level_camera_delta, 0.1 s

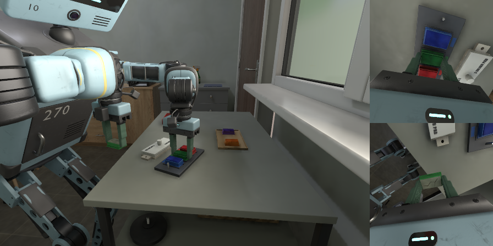R -218 231 542, -1 100 1, 88 1 -48, 49. L -15 292 575, 0 100 0, -88 0 48, 49. Base. Camera 320, 0 31 95, 100 2 0

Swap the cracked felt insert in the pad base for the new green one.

R500500500500500500495 L501501499500500500512 B500500500
